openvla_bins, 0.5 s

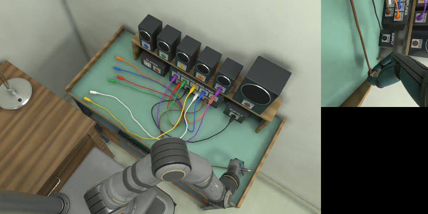R 314 240 1010, 69 29 67, 6 -94 34, 2, tips 12 30 104, 13 51 105, 5 37 55. Base. Camera 1062, 0 -38 -92

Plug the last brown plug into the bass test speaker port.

116 82 82 127 96 64 0 128 131 127 128 124 126 128 128 126 128 128 128
